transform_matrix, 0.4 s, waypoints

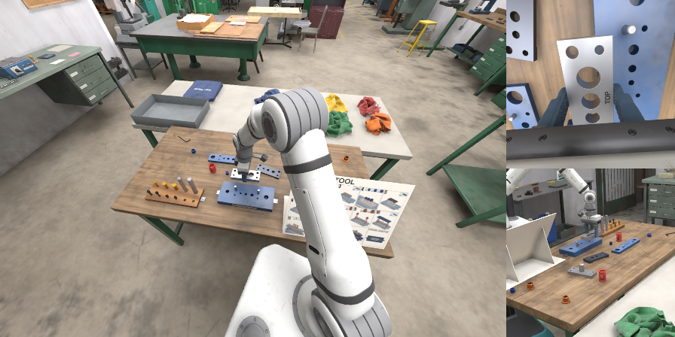R 422 423 94, 0 -1 -100, -96 -28 1, 56. Base. Camera -8 183 766, 56 26 -79, 42 -91 0
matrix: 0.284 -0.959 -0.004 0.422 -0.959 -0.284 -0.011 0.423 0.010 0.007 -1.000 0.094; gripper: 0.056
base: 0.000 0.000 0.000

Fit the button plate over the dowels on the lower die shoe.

matrix: 0.264 -0.964 -0.004 0.418 -0.964 -0.264 -0.011 0.427 0.010 0.007 -1.000 0.098; gripper: 0.046
